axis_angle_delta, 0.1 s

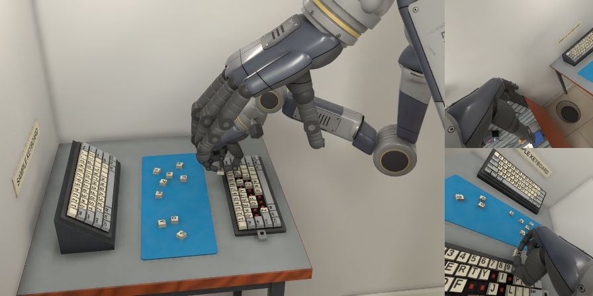R 494 -307 40, 0 0 -100, 99 -12 1, 5, tips 17 33 107, 18 59 108, 6 45 63, -10 42 56, -22 42 51. L 454 274 475, 0 0 -100, -100 0 0, 96, tips 15 12 123, 21 -106 124, 4 -106 125, -13 -107 122, -28 -104 102. Base. Camera 498 743 750, -1 -85 -52, -100 1 0

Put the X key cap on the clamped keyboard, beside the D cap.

right position: -1.6 1.8 0.0; rotation: 0.00 0.00 1.00 18.5; gripper: 0.1; thumb: 0.0 0.6 -0.3; index: 0.1 -0.6 -0.3; middle: 0.0 0.0 0.1; ring: 0.0 0.2 -0.1; little: 0.0 0.0 0.0
left position: 0.0 0.0 0.0
base: 0.0 0.0 0.0
